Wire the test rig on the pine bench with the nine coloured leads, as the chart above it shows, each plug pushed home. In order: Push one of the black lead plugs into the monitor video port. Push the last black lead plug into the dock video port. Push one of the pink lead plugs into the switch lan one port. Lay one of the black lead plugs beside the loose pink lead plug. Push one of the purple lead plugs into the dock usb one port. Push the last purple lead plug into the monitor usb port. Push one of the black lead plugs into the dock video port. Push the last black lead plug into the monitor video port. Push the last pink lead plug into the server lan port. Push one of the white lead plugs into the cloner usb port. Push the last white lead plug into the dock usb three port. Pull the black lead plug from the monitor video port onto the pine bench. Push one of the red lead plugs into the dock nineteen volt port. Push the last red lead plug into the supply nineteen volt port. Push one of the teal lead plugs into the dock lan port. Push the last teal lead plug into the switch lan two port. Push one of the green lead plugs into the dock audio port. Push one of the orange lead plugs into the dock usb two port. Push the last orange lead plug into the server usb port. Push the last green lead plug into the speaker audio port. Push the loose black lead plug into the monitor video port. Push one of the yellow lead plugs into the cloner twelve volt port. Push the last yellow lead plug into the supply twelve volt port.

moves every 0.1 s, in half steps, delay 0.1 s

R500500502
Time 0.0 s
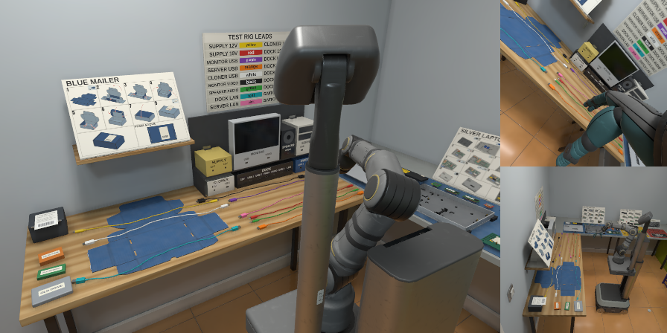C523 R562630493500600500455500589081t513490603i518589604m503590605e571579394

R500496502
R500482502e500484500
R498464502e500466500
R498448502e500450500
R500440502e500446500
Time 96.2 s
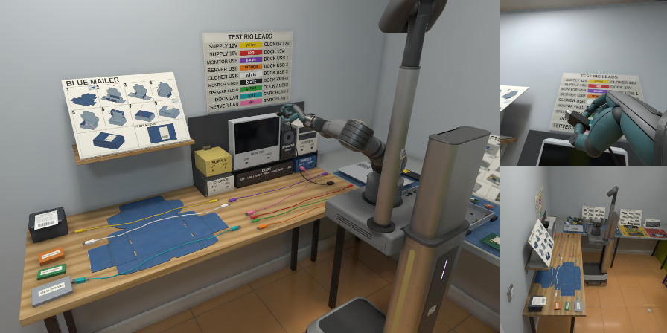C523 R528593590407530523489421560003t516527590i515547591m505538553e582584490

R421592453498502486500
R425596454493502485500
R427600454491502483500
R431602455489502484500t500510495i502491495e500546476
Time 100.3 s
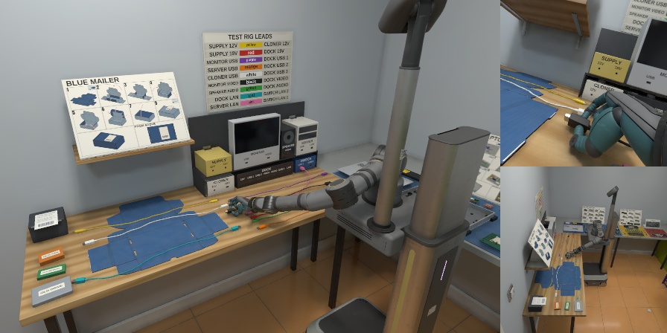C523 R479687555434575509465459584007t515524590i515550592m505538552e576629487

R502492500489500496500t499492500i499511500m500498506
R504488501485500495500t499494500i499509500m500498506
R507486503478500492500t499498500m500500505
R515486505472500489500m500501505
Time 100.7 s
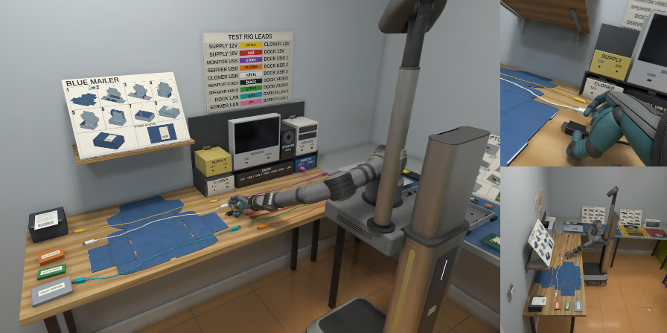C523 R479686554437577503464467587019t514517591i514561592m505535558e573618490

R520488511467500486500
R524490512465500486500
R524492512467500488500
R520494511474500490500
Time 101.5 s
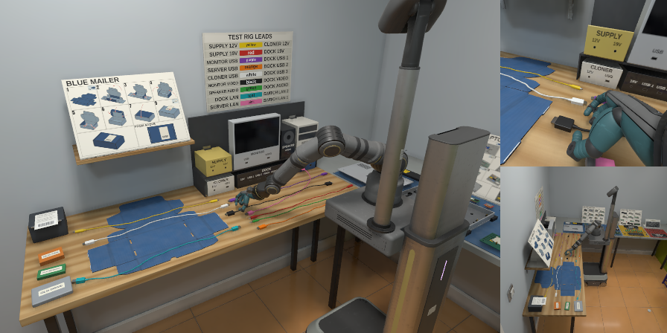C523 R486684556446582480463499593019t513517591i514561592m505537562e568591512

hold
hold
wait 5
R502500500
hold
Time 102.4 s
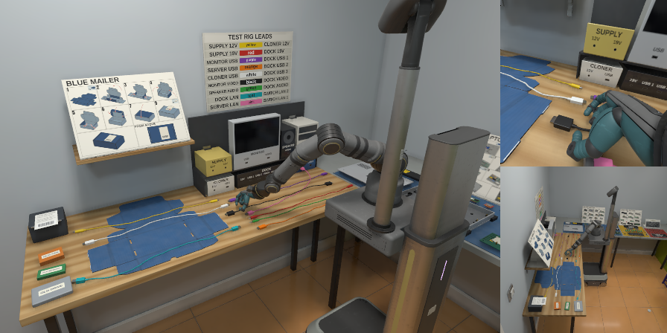C523 R486684556447582479463500593019t513517591i514561592m505537562e568590513

hold
R500500502
hold
R500492502
R503480504498498500500
R502468514500496500500t500501500i500499500
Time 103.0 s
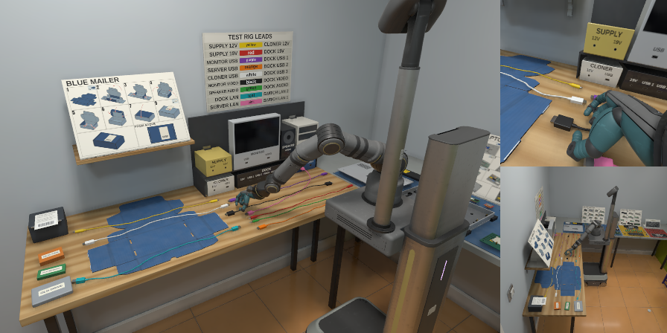C523 R486683556447582479463500593019t513517591i514561592m505537562e569590513

R502460536500492500500t501505499i501495498m500500499
R499468563500490500500t500502500i500497500m500500501
R496484592498486500500t500504499i500496499m500500499e502484613
R495500611498484500500t501509497i501492497m500500498
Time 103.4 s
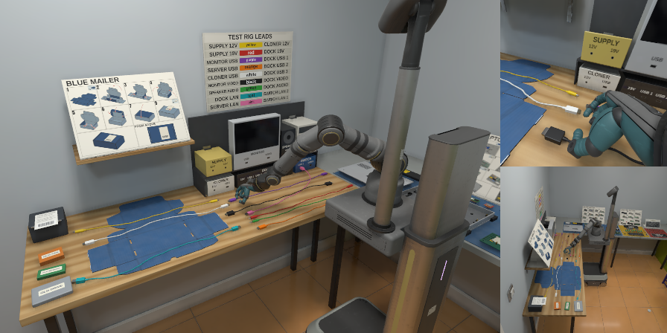C523 R486678565448582476458500591014t514520590i514558591m505537562e570584525

R495510619498482500500t500499500i500499500m500500501
R497514610498482500500t500498501i499503501m500500501
R496518592500484500500i499505502
R499520565500488502500
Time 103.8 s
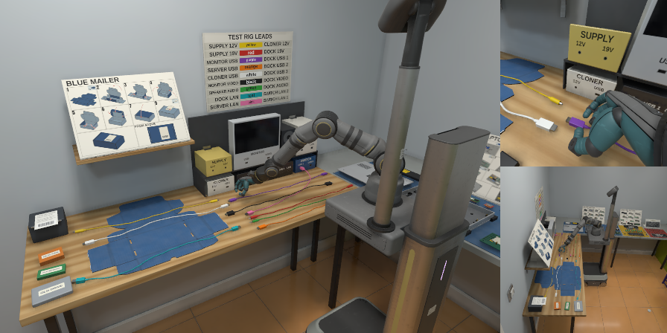C523 R485680584451582470448501586013t514521590i514557591m505536562e572588550

R500524536
R503520516
hold
R500504502
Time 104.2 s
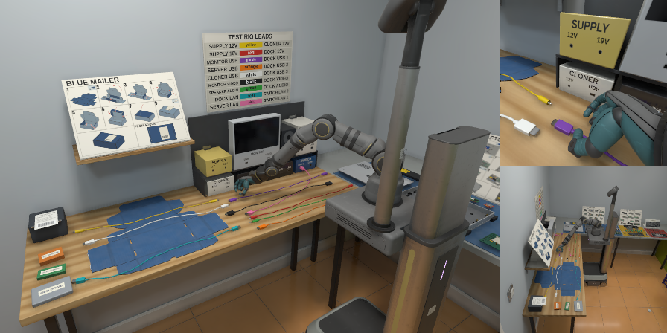C523 R484684588452582469446500584014t514521591i514558591m505536562e574593556

hold
hold
hold
R493506493
R483514487
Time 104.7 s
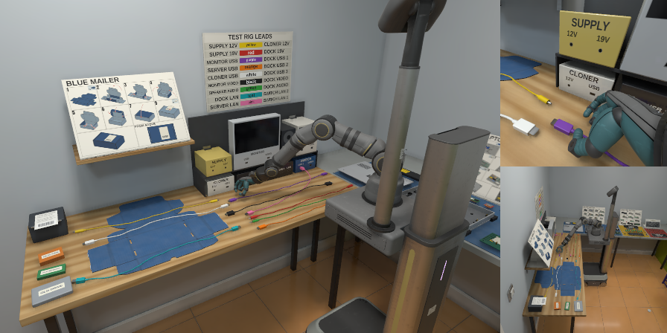C523 R484684588451582469446500584014t514521591i514558591m505536562e573593556

R478522481500500498500
R479526483
R485526486
R493528493
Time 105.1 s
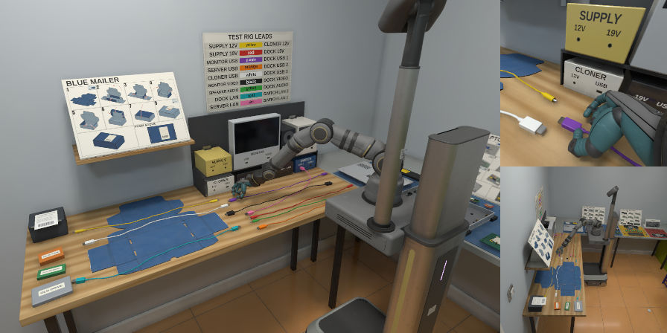C523 R481688585452582469446501584014t514521591i514558591m505536562e570598554

R496520499
R500514500
R500508502
hold
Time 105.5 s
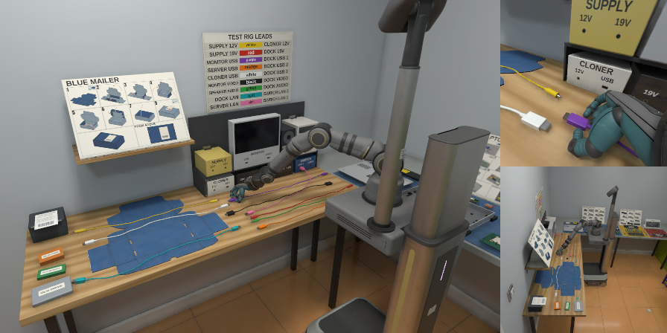C523 R480691585452582469446500584014t514521590i514558591m505537562e570601553

hold
R502506500
hold
Rt500503501i500498501
Rt500505501i500496501
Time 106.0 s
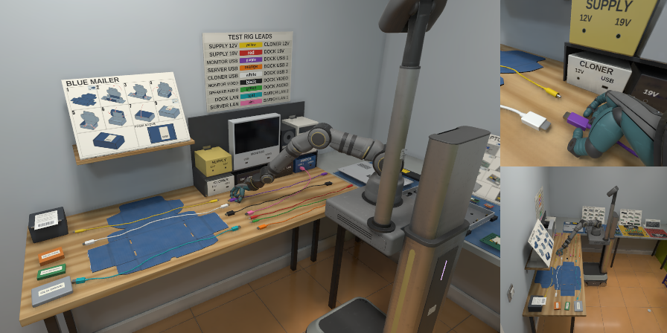C523 R480691585452582469446500584014t515521590i514558591m505537562e570601553

Rt500505500
Ri501495501
Ri500495500
Rt499502500i500495500
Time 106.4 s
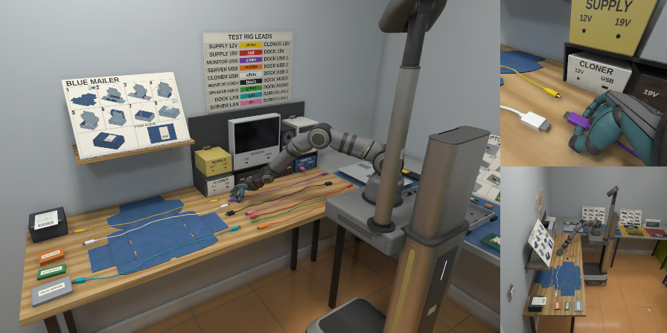C523 R479691585452582469446500584007t515525590i515553592m505537562e569601553

Rt499497500i500495500
Rt500502499i501497499
Rt500511495i502490494m500500498
Rt502519490i504484489m500500497
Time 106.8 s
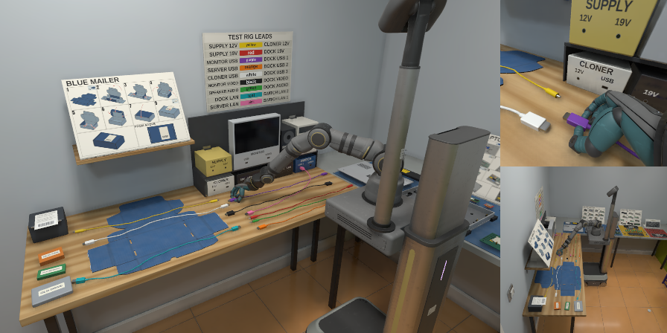C523 R479691585452582469446500584005t515525590i515550591m505537562e569601553

R502502500t502520489i504483488
R502492500t502521488i504481488m500500497
R502478498
R496460489m500500497
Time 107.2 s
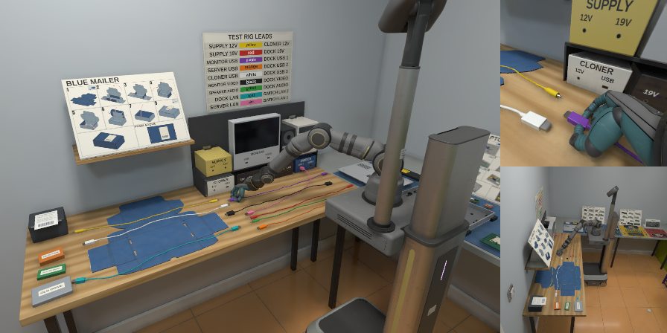C523 R479690584452582469446500584005t516526591i515550592m505537558e570600553

R488448480t501517490i504484489
R480448465t500513493i502488493m500500497
R474456458t500509495i502491495
R477466461m500500498
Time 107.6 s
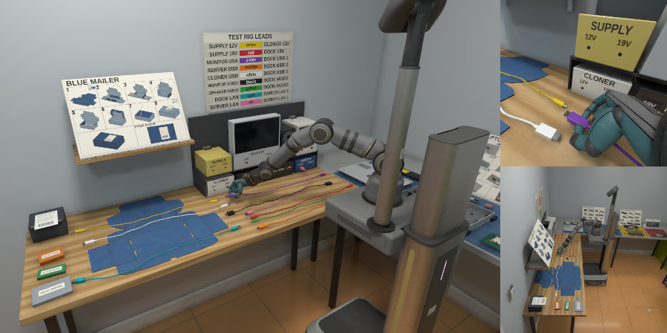C523 R476682579452582469446500584005t516526591i515550592m505537555e570594549

R483478471m500500498
R491486485
hold
hold
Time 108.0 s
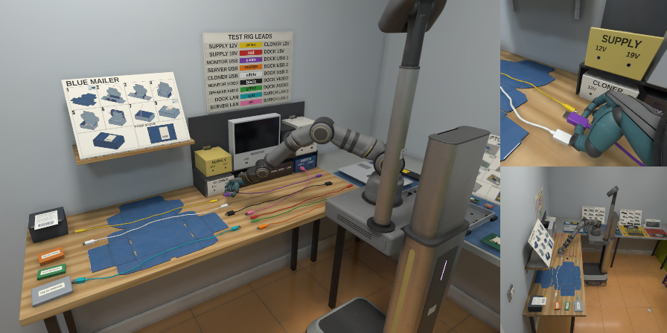C523 R474679575452582469446500584005t516526590i516550592m505537553e569593546

hold
B500501500
B500509500
B500523500
B500539500
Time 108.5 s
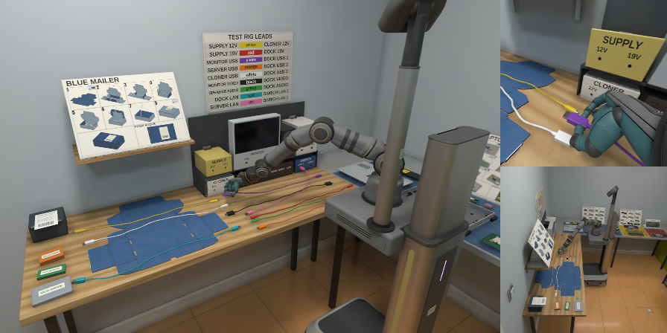C523 R472678574452582469446500584005t516526590i516550592m505537553e566593544

B500551499
B501558499
B501560499
B501556500
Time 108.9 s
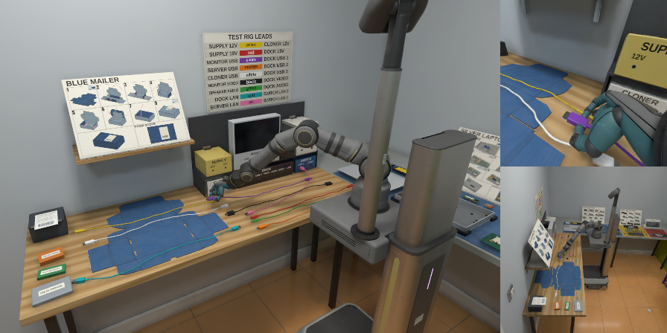C523 R452679563452582469446500584005t516526590i516550592m505537553e547593533

B500546499
B500531500
B500515500
hold
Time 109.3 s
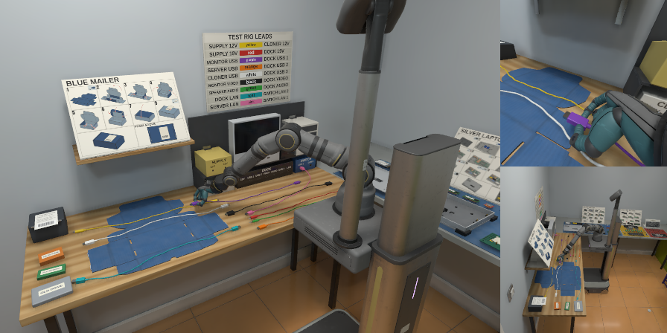C523 R440679555452582469446500584005t516526590i516550592m505537553e536592526

hold
hold
hold
hold
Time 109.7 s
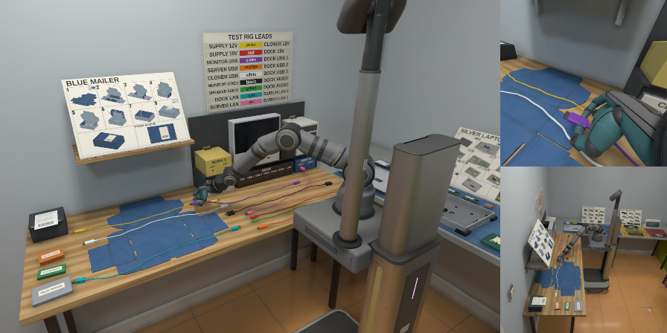C523 R441679556452582469446500584005t516526590i516550592m505537553e536593526

hold
R514498498500506500500
R528494497500514500500
R551488499500524500500
R569480502500532500500t500510495i501489494m500501500
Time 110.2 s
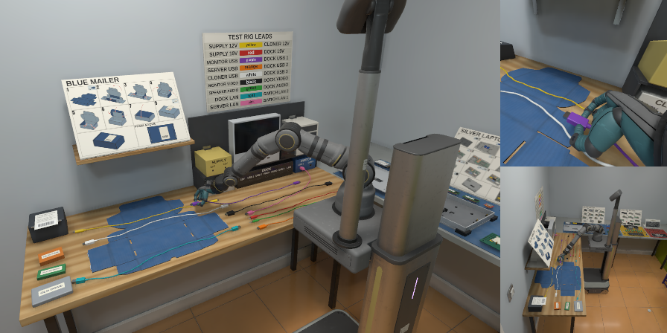C523 R443679555451582471450501587005t516526590i516550592m505537553e535590520

R587480509500538500500t501512494i502488492
R594480514500542500500t501515493i503486491
R595484522500546500500t501517491i503484489
R592486526502546500500t502519489i504483488
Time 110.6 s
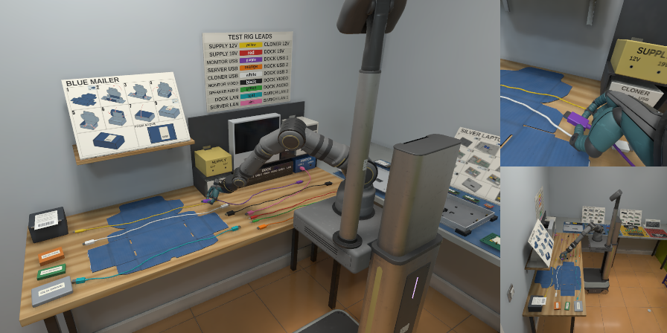C523 R458675557445582483471501596005t516526590i515550591m505538553e537583504

R589490531502548500500t502520488i504481486
R586492538502548498500
R583496542500548500500
R584498548500548500500
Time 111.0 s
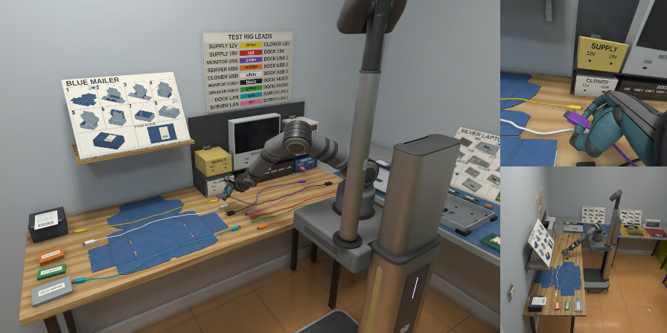C523 R473674563443582499499500600005t516526590i515550591m505538553e538583492

R582500550500548500500
R582500552502548498500
R580500551502546498500
R580502551500546498500
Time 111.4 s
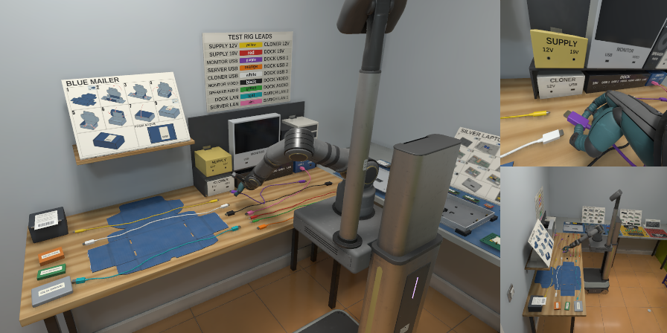C523 R487674572445582515527500596005t516526591i515550591m505538553e538589485

R580500551500546500500
R579502553500548500500t501519489i504482488
R575502554502548500500t500515492i503486491m500501499e486542499
R567506557502546500500t500510495i502490494e481544509
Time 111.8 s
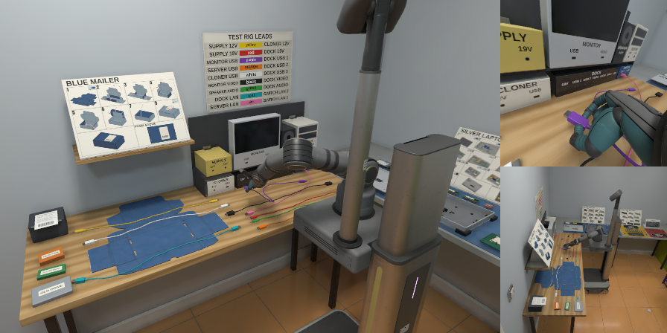C523 R501674581451582530553500585005t516526591i515550592m505538553e536595483

R555514569500546500500t500509495
R541526582500544500500i502491495
R517538595500542500500
R499546600500538498500t500512494i502489493m500499500
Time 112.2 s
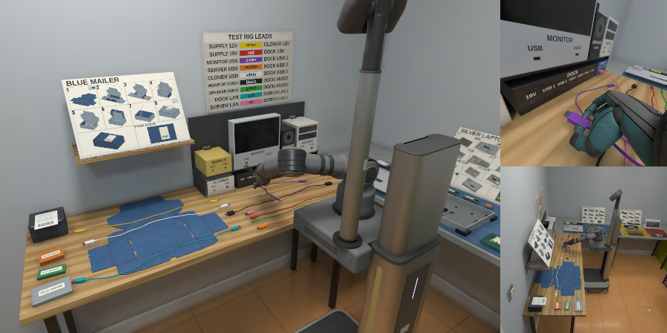C523 R511677594461582543574500567006t516526590i515550591m505539552e531605490

R487542588500530500500t500514493i502487492
R486532570500522500500t501516492i503485491
R484518549500512500500t501518490i504483489
R485510539500506500500t501520489i503482487
